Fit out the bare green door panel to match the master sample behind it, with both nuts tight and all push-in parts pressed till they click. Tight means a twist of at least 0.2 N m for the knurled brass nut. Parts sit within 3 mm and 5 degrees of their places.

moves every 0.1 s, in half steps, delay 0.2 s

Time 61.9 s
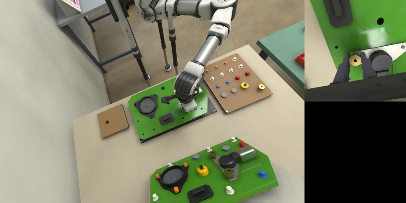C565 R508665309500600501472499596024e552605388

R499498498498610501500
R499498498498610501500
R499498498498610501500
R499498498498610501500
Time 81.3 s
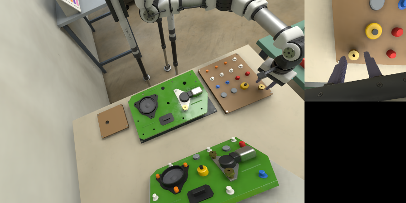C565 R600672333500600500441500581040e563611415

R500512500
R500506500
hold
hold
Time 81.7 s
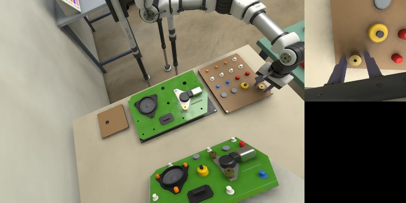C565 R600675332500600500441500581033e563613414

hold
hold
R496482500
R488460500500498500500
R463444502500484500500
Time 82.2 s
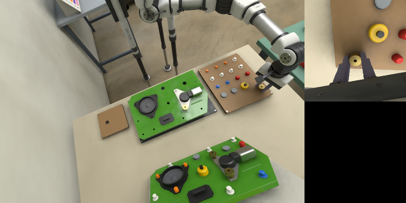C565 R600675332500600500441499581025e563613414

R437440502500472500500
R414446503500466500500
R400456503501464502500e501478528
R392464503501464502500e500480522
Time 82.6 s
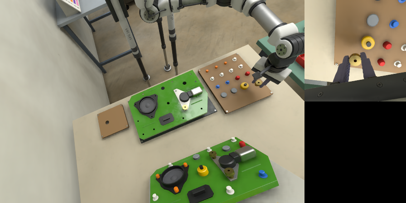C565 R591663333501600500430500572025e563607418

R391472504501464502500
R389478505501464502500
R388482503501464502500
R388484503501464502500
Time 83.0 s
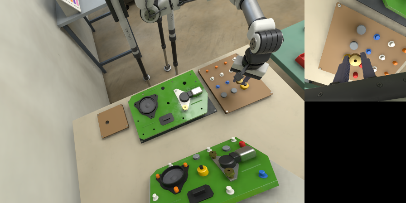C565 R565655334501600500412501548025e563600424

R387488502499464503500
R387492502499464503500
R388494503501464502500
R388496503500464500500
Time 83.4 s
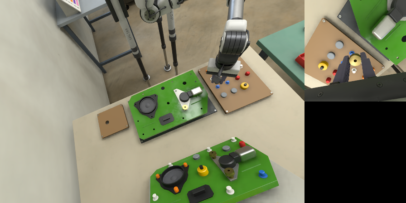C565 R540652334500600500402500522025e561595422

R387498502500464500500
R390502502501464502500
R395508503501464502500
R410514504500464500500
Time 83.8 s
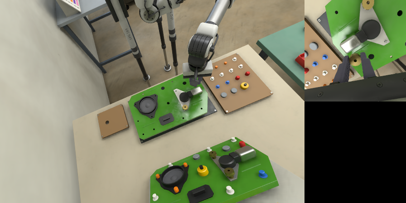C565 R516652335500600500400500495025e558589414

R426516503500466500500
R451518501501470502500e493504471
R474518500501476502500e503520482
R490510499e505518492
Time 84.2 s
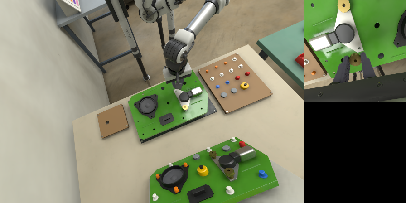C565 R500655335500600500404501471025e555587406

hold
R500500500
hold
hold
hold
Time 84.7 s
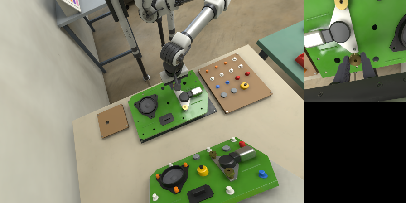C565 R498657335500600500406500466025e555589405

R502514499
R502528499
R501530497
R500526500
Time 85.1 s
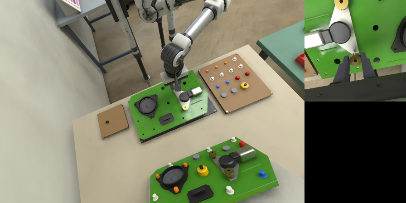C565 R499660335500600501406500466025e556590404

R500520500
R500514500
R500508500500498500500
hold
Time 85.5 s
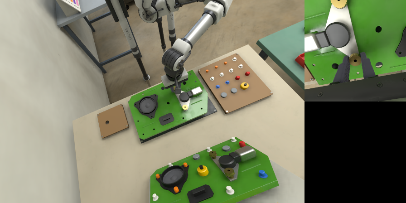C565 R499664335500600500406500466025e556592404

hold
R501504502498546501500
R501504502498590501500
R501504502500606500500
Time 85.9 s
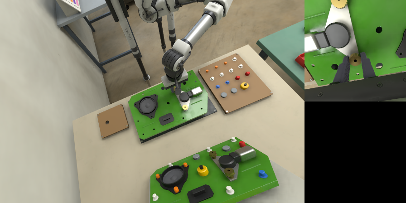C565 R499665335500600500403500477025e556593403

R501504502500608500500
R501504502500608500500
R501504502500608500500
R501502502500608500500
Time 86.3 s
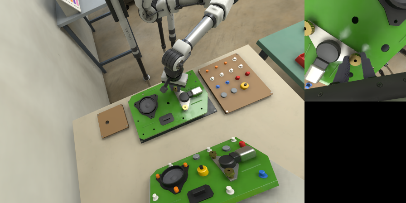C565 R499665335500600500411500545025e557597403

R501502502500610500500
R503502501500610500500
R503502501500608500500
R503502501498608501500
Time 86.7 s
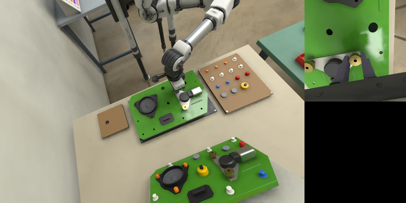C565 R498665335500600500481500598025e558602403

R502502499498608501500
R502502499500608500500
R502502499499608498500
R502502499497608499500
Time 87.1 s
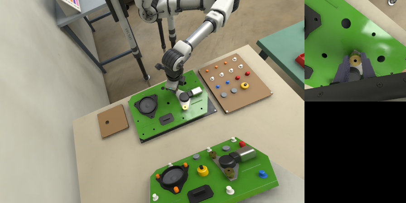C565 R498665335500600500557500582025e559606402

R502502499498608501500
R502502499500610500500
R502502499500610500500
R502502499498608501500
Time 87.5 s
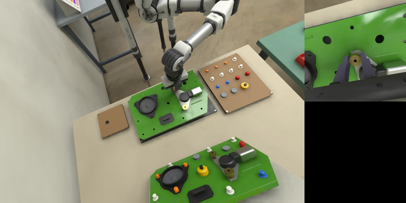C565 R499665335500600500599500515025e559609402

R502502499498600501510
R502502499500564500509
R502502499500524500500
hold
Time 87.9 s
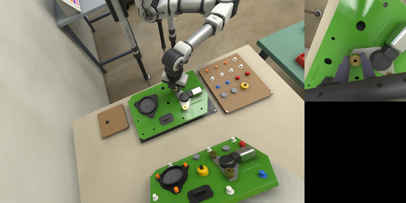C565 R499665335500600500587500451025e559611402

hold
hold
R500500500500492500500
R500500500500456500500
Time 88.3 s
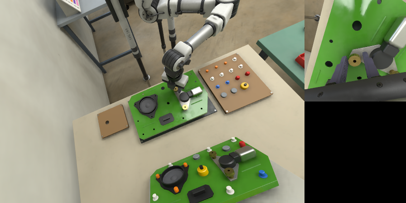C565 R499665335500600500586500449034e559611402

R500500500500414500500e501498502
R498500501500394500500
R500500500500392500500
R500500500500392500500
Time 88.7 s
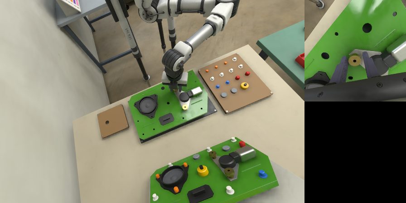C565 R499665335500600500600500500034e559610402

R500500500501392502500
R500500500501392502500
R500500500502390499500
R500500500502390499500
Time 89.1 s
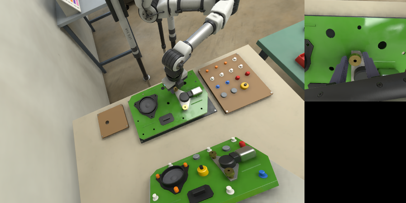C565 R499665335500600500569500573034e559607403

R500500500500392500500
R500500500500392500500
R500500500500392500500e500490504
R500500500500392500500
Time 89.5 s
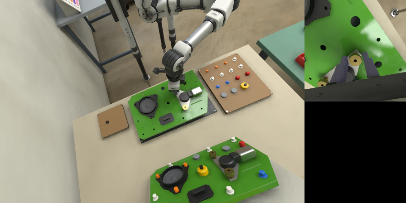C565 R499665335500600500493500600034e558603403

R500500500500392500500
R500500500500390500500
R500500500500390500500
R500500500500392500500
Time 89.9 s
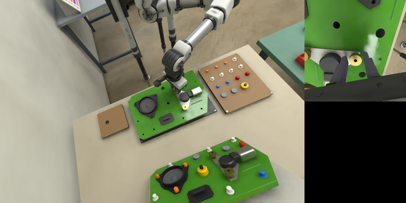C565 R499665335500600500423500563034e558599403

R500500500500392500500
R500500500500392500500
R500500500500392500500
R500500500502392499500e496480500
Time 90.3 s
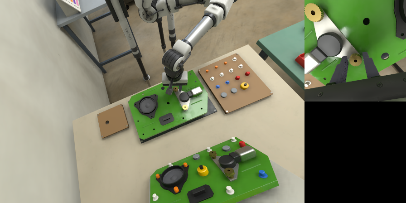C565 R499665335500600500401500487034e557594404

R500500500500390500500
R500500500500390500500
R499500503500392500500e498494501
R500500500500392500500e506514501
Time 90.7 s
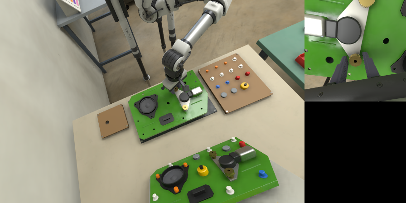C565 R499665335500600500434500425034e555590404

R502500499501392502500
R500500500503392501500
R498500501502398499466
R499498498500432500500
